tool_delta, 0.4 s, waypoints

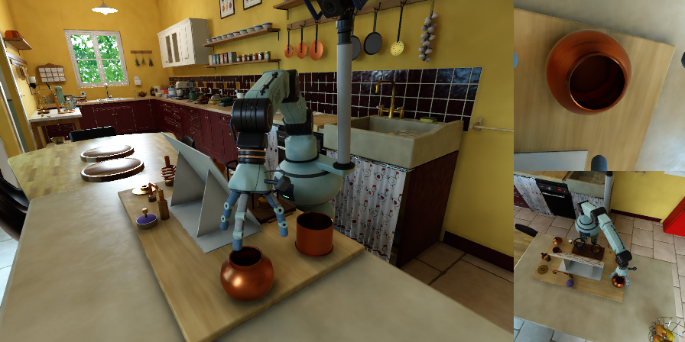R -30 325 509, -8 95 -30, -95 -16 -26, 142, tips 0 -81 147, 70 41 146, -71 40 146. Base. Camera 477, -1 34 94, 100 4 0

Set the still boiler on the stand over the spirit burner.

R503508514497502506500t500501500i500500500m500500500
